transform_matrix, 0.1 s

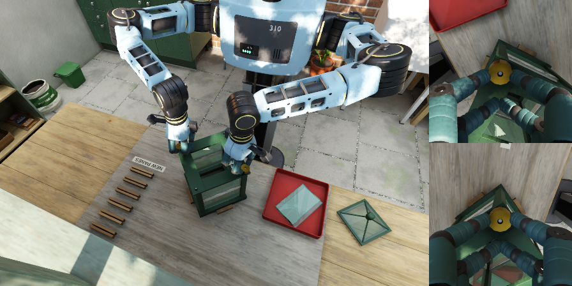R 492 -140 219, 0 0 -100, -99 -14 0, 18, tips 17 -18 130, 19 17 131, -19 5 126, -19 -5 126. L 495 40 219, -1 0 -100, 93 -37 -1, 18, tips 19 17 130, 19 -18 131, -19 -6 126, -19 4 126. Camera 846 125 810, -54 -25 -80, -35 93 -5
right matrix: 0.140 -0.990 -0.004 0.492 -0.990 -0.140 0.003 -0.140 -0.004 0.003 -1.000 0.219; gripper: 0.018; thumb: 0.017 -0.018 0.130; index: 0.019 0.017 0.131; middle: -0.019 0.005 0.126; ring: -0.019 -0.005 0.126
left matrix: 0.372 0.928 -0.005 0.495 0.928 -0.372 0.000 0.040 -0.002 -0.005 -1.000 0.219; gripper: 0.018; thumb: 0.019 0.017 0.130; index: 0.019 -0.018 0.131; middle: -0.019 -0.006 0.126; ring: -0.019 0.004 0.126

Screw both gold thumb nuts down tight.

right matrix: 0.177 -0.984 -0.004 0.491 -0.984 -0.177 0.003 -0.139 -0.004 0.004 -1.000 0.220; gripper: 0.004; thumb: 0.018 0.005 0.120; index: 0.019 -0.015 0.114; middle: -0.019 -0.013 0.115; ring: -0.019 0.012 0.116
left matrix: 0.324 0.946 -0.003 0.496 0.946 -0.324 0.000 0.040 -0.002 -0.003 -1.000 0.220; gripper: 0.004; thumb: 0.019 -0.004 0.121; index: 0.019 0.014 0.114; middle: -0.019 0.012 0.116; ring: -0.019 -0.013 0.115
